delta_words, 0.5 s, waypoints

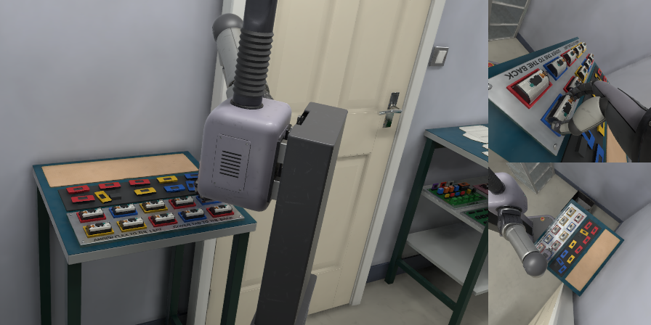R 4 738 1379, 0 100 0, -88 0 -48, 51, tips 12 8 104, 19 72 106, 5 72 105, -8 36 46. Base. Camera 1626, 6 41 91, 99 -13 0

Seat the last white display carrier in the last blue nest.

R left 2 down 8 close 15t500516498i500492500m501491498r500499501 B500500500
